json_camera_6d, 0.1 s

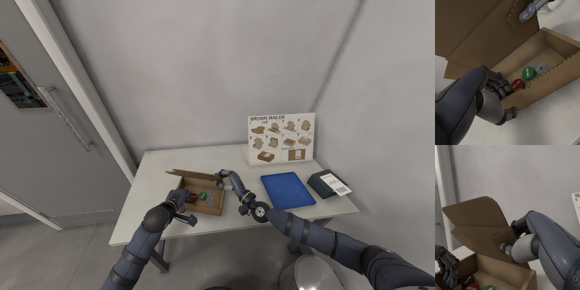R -7 154 644, -83 7 55, 4 -98 20, 2, tips 15 40 123, 21 59 125, 4 56 124, -13 54 120, -27 58 109. L -141 263 647, 4 62 79, -17 78 -60, 32, tips 15 -23 124, 21 -71 125, 4 -70 125, -12 -71 122, -27 -73 109. Base. Camera 1456, 0 -77 -64
{"right": {"position": [-0.007, 0.154, 0.644], "rotation": [-0.550, -0.186, -0.814, 0.041, -0.980, 0.196], "gripper": 0.002, "thumb": [0.015, 0.040, 0.123], "index": [0.021, 0.059, 0.125], "middle": [0.004, 0.056, 0.124], "ring": [-0.013, 0.054, 0.120], "little": [-0.027, 0.058, 0.109]}, "left": {"position": [-0.141, 0.263, 0.647], "rotation": [0.984, 0.112, -0.135, -0.171, 0.780, -0.602], "gripper": 0.032, "thumb": [0.015, -0.023, 0.124], "index": [0.021, -0.071, 0.125], "middle": [0.004, -0.070, 0.125], "ring": [-0.012, -0.071, 0.122], "little": [-0.027, -0.073, 0.109]}, "base": [0.000, 0.000, 0.000]}

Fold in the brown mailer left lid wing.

{"right": {"position": [-0.007, 0.154, 0.644], "rotation": [-0.549, -0.185, -0.815, 0.040, -0.980, 0.196], "gripper": 0.000, "thumb": [0.012, 0.056, 0.116], "index": [0.021, 0.050, 0.122], "middle": [0.004, 0.050, 0.121], "ring": [-0.013, 0.054, 0.120], "little": [-0.027, 0.058, 0.108]}, "left": {"position": [-0.141, 0.267, 0.649], "rotation": [0.984, 0.114, -0.135, -0.173, 0.774, -0.610], "gripper": 0.032, "thumb": [0.015, -0.023, 0.124], "index": [0.021, -0.071, 0.125], "middle": [0.004, -0.070, 0.125], "ring": [-0.012, -0.071, 0.122], "little": [-0.028, -0.073, 0.109]}, "base": [0.000, 0.000, 0.000]}
